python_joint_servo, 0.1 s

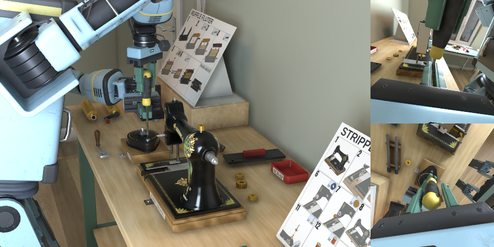R joints 133 0 -115 102 -60 62 139, 341 54 231, -1 0 -100, -78 -62 1, 43. L joints 31 42 -44 108 -53 51 -84, 342 54 142, -9 -99 -7, -100 9 0, 6. Torso joints 504. Base. Camera -50 -1450 696, 30 89 -35, 95 -32 0
right.servo_j([2.317, -0.005, -2.014, 1.787, -1.042, 1.080, 2.423])
right.gripper.move(0.043)
left.servo_j([0.534, 0.735, -0.762, 1.887, -0.928, 0.896, -1.468])
left.gripper.move(0.006)
torso.move(0.504)
base.move(0.000, 0.000, 0.000)

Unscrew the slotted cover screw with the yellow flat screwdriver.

right.servo_j([2.328, -0.010, -2.025, 1.790, -1.032, 1.068, 2.496])
left.servo_j([0.535, 0.736, -0.762, 1.888, -0.929, 0.896, -1.467])
left.gripper.move(0.007)
